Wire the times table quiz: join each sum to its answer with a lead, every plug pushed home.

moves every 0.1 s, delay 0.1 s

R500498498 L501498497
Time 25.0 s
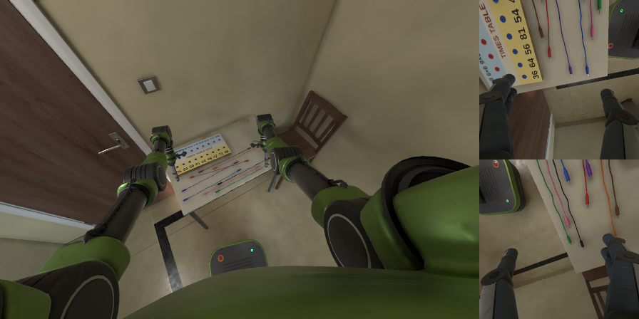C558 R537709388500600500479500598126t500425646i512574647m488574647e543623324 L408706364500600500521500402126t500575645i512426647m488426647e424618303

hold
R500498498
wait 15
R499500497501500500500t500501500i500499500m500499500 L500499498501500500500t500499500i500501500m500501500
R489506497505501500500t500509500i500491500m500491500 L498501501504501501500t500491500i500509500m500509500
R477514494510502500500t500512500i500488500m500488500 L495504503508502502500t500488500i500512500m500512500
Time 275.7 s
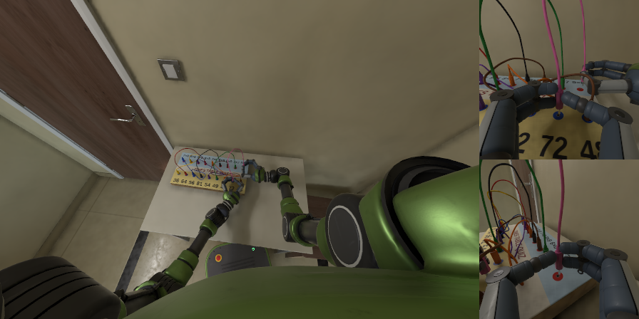C558 R504703368423506563563493578004t500488628i512509630m488510630e552654273 L491704348505502600600508495004t500512628i512490630m488490630e441656225

L500501501
hold
hold
hold
R500500499
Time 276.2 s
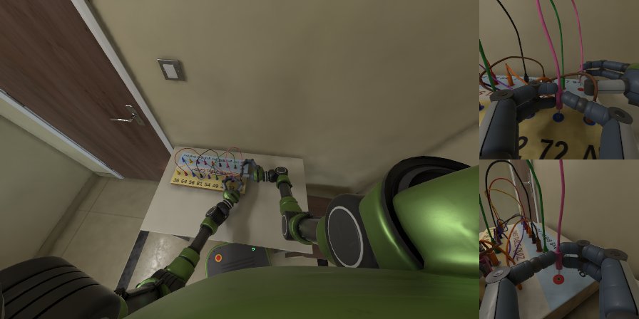C558 R503704369423506563563493578004t500488628i512509630m488510630e552654274 L491705349505502600600508495004t500512628i512490630m488490630e441656227

hold
hold
R501501497 L499500498
R501503496499500501500 L499502497500500499500
R501505496 L499504497
R501506497 L499506498
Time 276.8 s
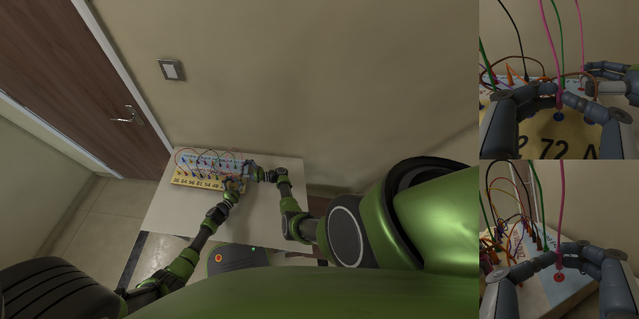C558 R504705368423506563563494578004t500488628i512509630m488510630e552654274 L490705348505502600600508495004t500512628i512490630m488490630e441656227

R501506498499500499500 L500506499
R501506498497500497500 L500506499499500500500
R502506498496500495500 L500506499
R502507497495500494500 L500507498498500500500
hold
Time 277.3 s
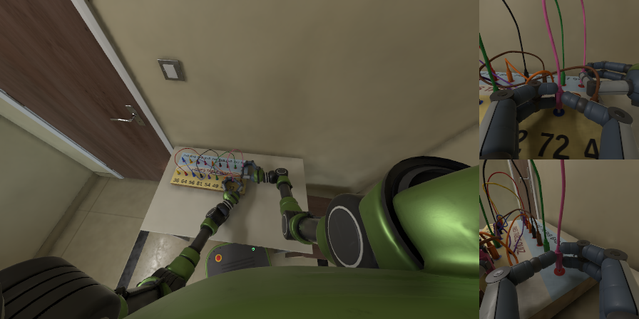C558 R504707368423511563563495578004t500489628i512509630m488510630e552654274 L490707348505502600600508495004t500511628i512490630m488490630e442656228

hold
hold
hold
hold
R500504499501500499500t500509495i500493496m500492496 L500505498500500501500t500491495i500508496m500509496
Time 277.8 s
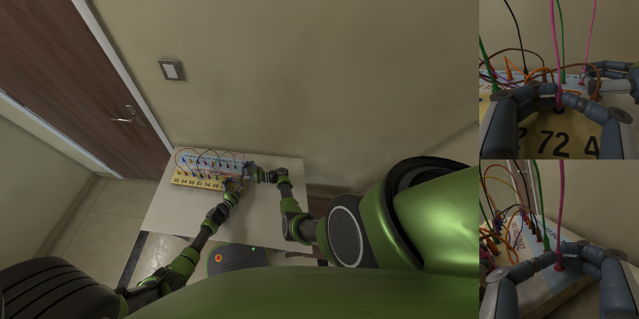C558 R505708368423514563563495578004t500489628i512509630m488510630e552654273 L491708349505503600600508495004t500511628i512490630m488489630e442656228

R499506498502499498500i500492496 L500508498500500503500t500486490i500512493m500513492
R499509498503499497500t500510494m500491495 L501510498500500504500t500485490
R499510498i500491495 L500512498i500513493m500514492
R500511499t500510494m500490494 L500514498499500502500
R500512498501500499500 L500512499
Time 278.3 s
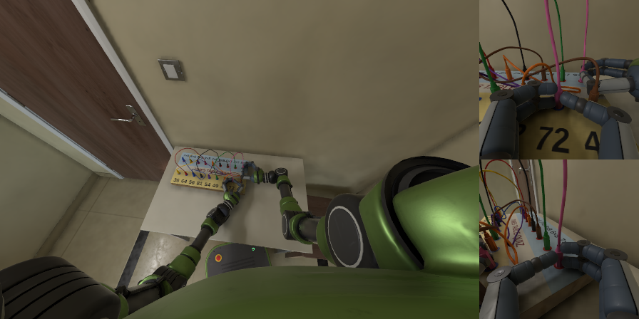C558 R504710368423514562562490578002t500491627i512510631m488510631e552654275 L491710349505502600599511495003t500509626i512489630m488489631e442656230

L499512498i500514492
Rt500510494i500489494m500489494 L499512499
hold
hold
R499510499498500500500t500511493i500488493m500488493
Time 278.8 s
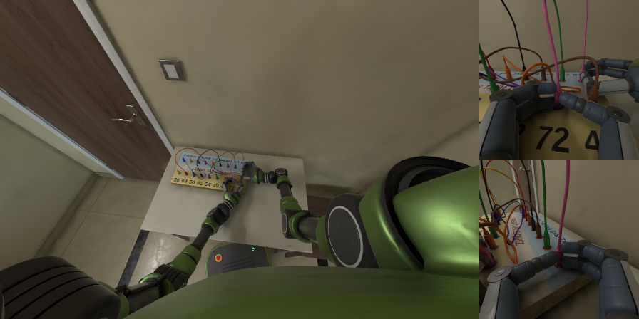C557 R505710369423513563562489578002t500491626i512511631m488510631e553654277 L491710350505502600599511495003t500509626i512489631m488489631e443656232

hold
Rt500512492i500487492m500487492
R499507499t500510493i500488493m500489493 L499509499t500489493i500513493m500513492
R500502499t500504498i500495496m500495496 L499503499t500496498i500507496m500507496
R500499499t500496502i500502499m500502499 L499500499t500504502i500499499m500499499
Rt500493503i500504500m500505500 Lt500507503i500497500m500496499
R502498497t500492503i500504500 L499500496t500507503i500497500
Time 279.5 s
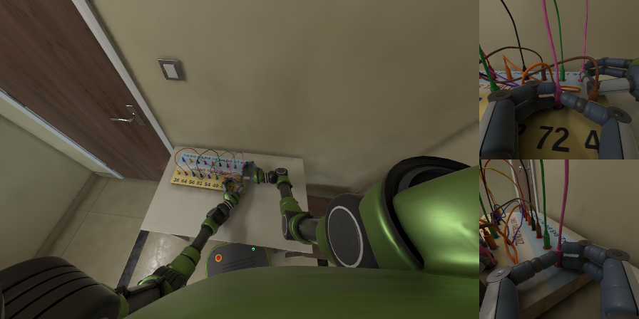C558 R505710368423514563562490578005t500489627i512512630m488511630e552654275 L491710349505504600599512495006t500511627i512487631m488487631e442656229

R506496494t500494503i500504501 L499498490t500506503i500498500m500497500
R513494487t500498501i500502500 L499494479t500502501i500498500m500499500
R522491480i500501500 L499489465i500499500
R528490475500501500500t500501499i500499500 L498485453499500500500i500501500
R531488474500502500500 L498483443495500501500
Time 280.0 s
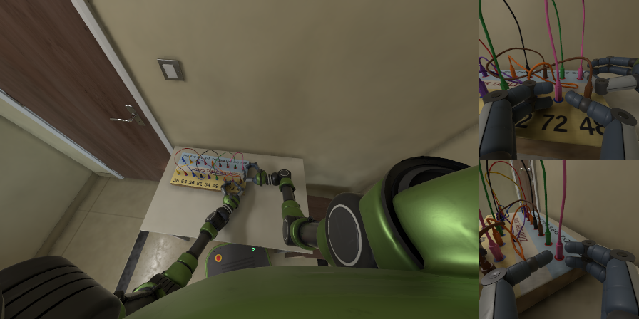C558 R509708363423514562562490578015t500483630i512516631m488515631e553655269 L490708341505504600599512495015t500517630i512484631m488485630e439656223

R526490477 L497486449494500500500i500501500
R516494485 L498491466495500500500
R507497493 L499496484
hold
hold
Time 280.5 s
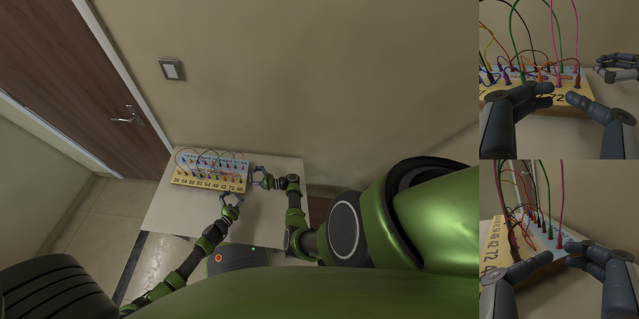C558 R517705357424514564563490577014t500483629i512515631m488515631e552656261 L490704326505510599599511494015t500517630i512485631m488485630e429653210

hold
R514496488501502500500t500496500i500505500m500504500 L499498492499500500500t500504499i500496500m500496500
R527493477501504500500t500487500i500513500m500513500 L499496485498500500500t500512499i500487500m500488500
R539490467500506500500t500483501i500517501m500517501 L499495479497500500500t500517501i500483501m500483502
R542489464500507500500 L499494478497500500500i500486501
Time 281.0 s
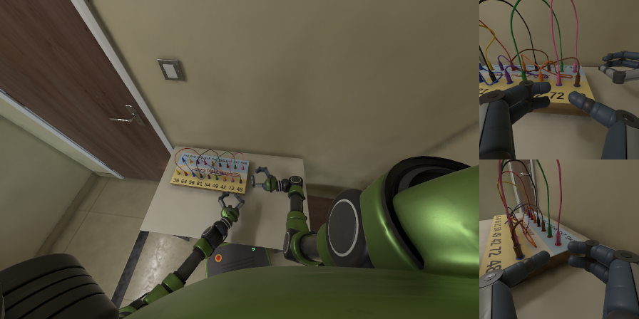C558 R524704352426514566566490575036t500473630i512526631m488526631e551656254 L490703323505512599599511494035t500527630i512475631m488475631e426652207

R543489463500507500500t500493501 L499494477496500501500t500507501
R540489466501507500500 L499492478m500497500
R529487475502507498500 L498481476499502499500
R515484486504507496500 L497468474502503497500
R505480494507508494500 L496453468504505496500
